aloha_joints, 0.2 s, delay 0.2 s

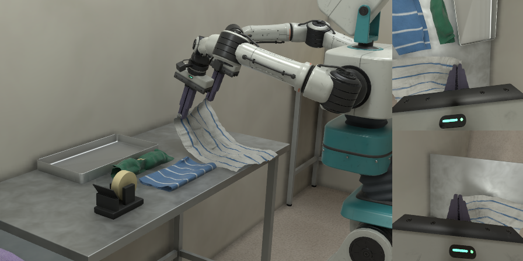R joints 106 17 -109 58 -80 71 130, 674 -133 983, 33 3 -94, -94 -1 -33, 2. L joints 107 13 -112 64 -80 67 140, 649 81 962, 33 -4 -94, 94 0 33, 3. Torso joints 334. Base. Camera -417 1601 1446, 53 -80 -28, -83 -56 3
[1.871, 0.226, -1.959, 1.121, -1.398, 1.174, 2.435, 0.02, 1.858, 0.291, -1.905, 1.016, -1.394, 1.231, 2.261, 0.01, 0.334, 0.000, 0.000, 0.000]

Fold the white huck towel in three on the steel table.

[1.874, 0.229, -1.961, 1.127, -1.405, 1.166, 2.441, 0.00, 1.859, 0.285, -1.899, 0.989, -1.395, 1.229, 2.243, 0.02, 0.334, 0.000, 0.000, 0.000]
